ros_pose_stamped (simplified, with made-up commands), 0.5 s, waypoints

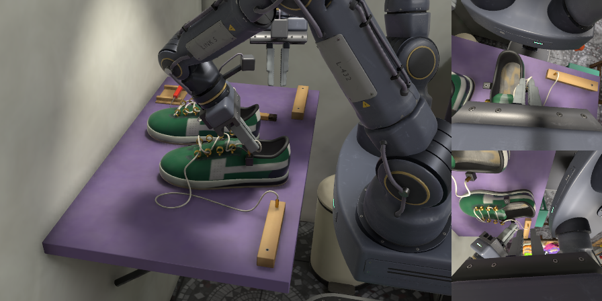R 317 -39 206, -8 45 -89, -98 -18 0, 13. L 349 56 111, -56 -11 -82, -20 98 0, 5. Base. Camera 210 913 645, 18 -82 -54, -98 -22 0
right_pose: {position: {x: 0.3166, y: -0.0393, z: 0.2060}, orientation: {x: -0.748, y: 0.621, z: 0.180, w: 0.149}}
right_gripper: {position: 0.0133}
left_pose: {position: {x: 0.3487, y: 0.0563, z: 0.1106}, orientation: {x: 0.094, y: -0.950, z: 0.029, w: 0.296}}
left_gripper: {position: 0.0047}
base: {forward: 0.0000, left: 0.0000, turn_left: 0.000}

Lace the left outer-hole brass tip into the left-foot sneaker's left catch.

right_pose: {position: {x: 0.3168, y: -0.0393, z: 0.2059}, orientation: {x: -0.748, y: 0.621, z: 0.181, w: 0.149}}
left_pose: {position: {x: 0.3482, y: 0.0559, z: 0.0950}, orientation: {x: 0.094, y: -0.951, z: 0.029, w: 0.295}}
left_gripper: {position: 0.0000}
